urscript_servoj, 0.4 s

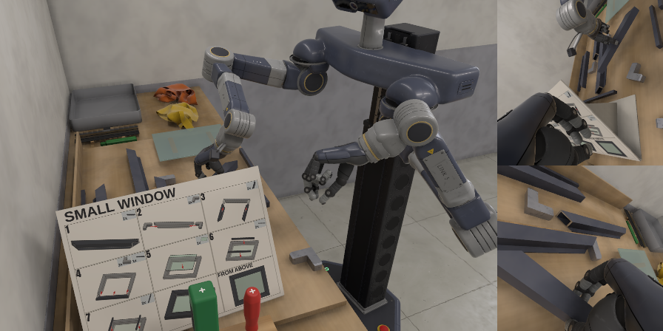R joints 15 100 -103 90 76 -101 123, 485 -103 87, -12 -3 -99, 62 -79 -5, 24, tips 15 24 124, 23 64 126, 7 64 125, -10 42 56, -22 42 51. L joints 80 70 -39 115 99 -93 -38, 399 299 259, 42 7 -90, -46 87 -15, 5, tips 15 -37 125, 24 -57 125, 6 -57 125, -10 -41 66, -21 -39 59. Torso joints 554. Base. Camera 844 847 749, -39 -76 -51, -89 46 -1
servoj([0.2581, 1.7498, -1.8017, 1.5759, 1.3255, -1.7673, 2.1492]) # right
rq_move(191) # right
set_thumb([0.015, 0.024, 0.124]) # right
set_index([0.023, 0.064, 0.126]) # right
set_middle([0.007, 0.064, 0.125]) # right
set_ring([-0.010, 0.042, 0.056]) # right
set_little([-0.022, 0.042, 0.051]) # right
servoj([1.3947, 1.2157, -0.6859, 2.0151, 1.7206, -1.6289, -0.6678]) # left
rq_move(243) # left
set_thumb([0.015, -0.037, 0.125]) # left
set_index([0.024, -0.057, 0.125]) # left
set_middle([0.006, -0.057, 0.125]) # left
set_ring([-0.010, -0.041, 0.066]) # left
set_little([-0.021, -0.039, 0.059]) # left
set_torso([0.554])
set_base([0.000, 0.000, 0.0000])

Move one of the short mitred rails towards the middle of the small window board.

servoj([0.2093, 1.6718, -1.8591, 1.5585, 1.2900, -1.7416, 2.2346]) # right
rq_move(230) # right
set_thumb([0.018, 0.053, 0.114]) # right
set_index([0.021, 0.048, 0.120]) # right
set_middle([0.006, 0.051, 0.119]) # right
set_ring([-0.010, 0.043, 0.056]) # right
servoj([1.3966, 1.2128, -0.6859, 2.0168, 1.7205, -1.6286, -0.6696]) # left
rq_move(241) # left
set_thumb([0.015, -0.036, 0.125]) # left
set_index([0.024, -0.056, 0.125]) # left
set_middle([0.006, -0.056, 0.124]) # left
set_little([-0.021, -0.040, 0.059]) # left
